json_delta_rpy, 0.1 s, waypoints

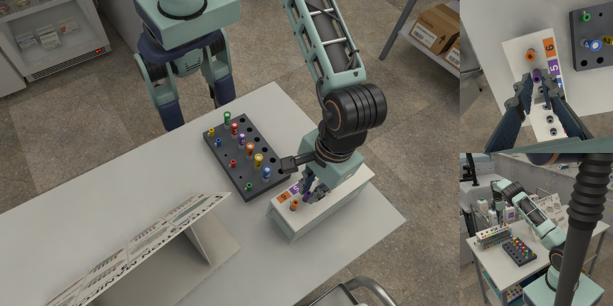R 696 -52 155, 0 -1 -100, -100 -3 0, 17. Base. Camera 839 -354 792, -43 28 -86, 54 84 0

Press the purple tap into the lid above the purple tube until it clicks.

{"arm": {"position": {"x": -1.0, "y": 0.2, "z": -0.2}, "rotation": {"roll": 0.0, "pitch": 0.2, "yaw": 0.0}, "grip": 0.20}, "base": {"forward": -0.1, "left": 0.0, "turn_left": 0.0}}
